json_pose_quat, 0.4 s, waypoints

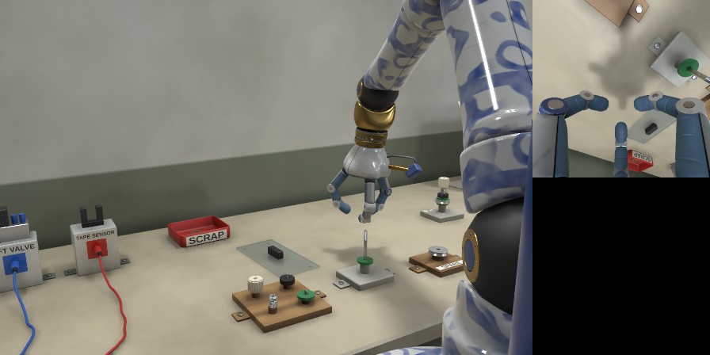R 537 -184 84, 13 4 -99, -7 100 3, 39, tips 0 -28 133, 24 14 132, -24 14 133. Base. Camera -187 387 379, 87 -44 -23, -45 -89 -3
{"arm": {"position": [0.537, -0.184, 0.084], "rotation": [0.066, -0.034, 0.997, 0.019], "gripper": 0.039, "thumb": [0.000, -0.028, 0.133], "index": [0.024, 0.014, 0.132], "middle": [-0.024, 0.014, 0.133]}, "base": [0.000, 0.000, 0.000]}

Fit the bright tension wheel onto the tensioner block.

{"arm": {"position": [0.434, -0.277, 0.062], "rotation": [0.004, -0.117, 0.993, -0.001], "index": [0.023, 0.013, 0.132]}}
